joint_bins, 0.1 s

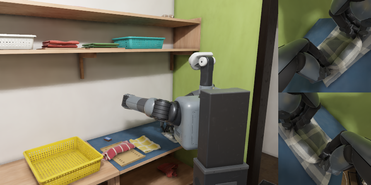R joints 94 22 -100 88 -109 97 -39, 479 -4 30, 3 -8 -100, 56 -82 8, 1, tips 16 37 123, 24 54 125, 6 55 124, -13 56 122. L joints 79 49 -88 86 125 -41 -54, 595 35 30, 1 -8 -100, -6 99 -8, 1, tips 17 -37 123, 24 -54 125, 6 -54 124, -13 -56 122. Torso joints 607. Base. Camera -868 504 663, 96 -17 -20, -18 -98 -2

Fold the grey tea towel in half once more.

128 127 128 128 128 128 128 113 128 125 128 128 129 128 128 127 128 128 126 128 128 129 128 130 128 128 128 113 128 131 128 128 128 128 128 129 127 128 130 128 128 128 128 128
